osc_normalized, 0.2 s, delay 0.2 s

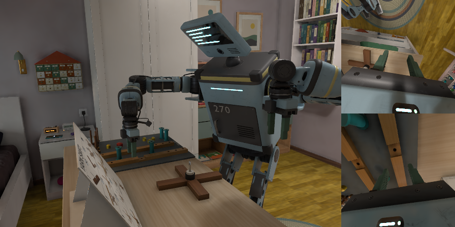R 536 -264 57, 0 -2 -100, 36 93 -2, 52. L 379 331 223, 1 0 -100, 49 87 0, 52. Base. Camera 1213 634 482, -71 -67 -22, -68 73 -3

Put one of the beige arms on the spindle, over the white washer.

[0.002, -0.001, -0.102, 0.003, 0.014, -0.023, 0.05, 0.000, 0.000, 0.000, 0.000, 0.000, 0.000, 0.06, 0.000, 0.000, 0.000]
